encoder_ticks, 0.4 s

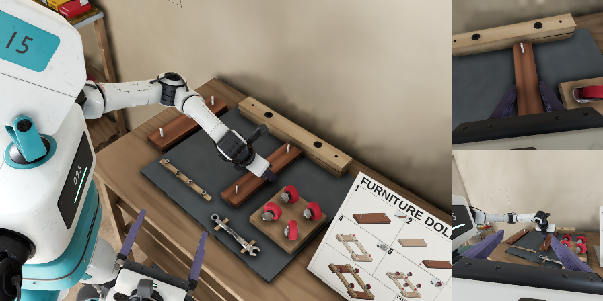R joints 10 57 -8 133 -55 47 -33, 353 -68 255, 15 99 -7, 94 -16 -29, 128. L joints 67 40 -73 98 -140 101 98, 566 294 34, 37 40 -84, 74 -68 0, 60. Torso joints 298. Base. Camera 485 -612 1076, -2 69 -73, 100 4 1
2166,2691,1957,3560,1419,2580,1672,128,2814,2501,1223,3167,459,3196,3162,60,298,0,0,2048

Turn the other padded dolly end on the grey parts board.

2166,2691,1957,3560,1419,2580,1671,128,2813,2500,1223,3166,459,3196,3162,89,298,0,0,2048
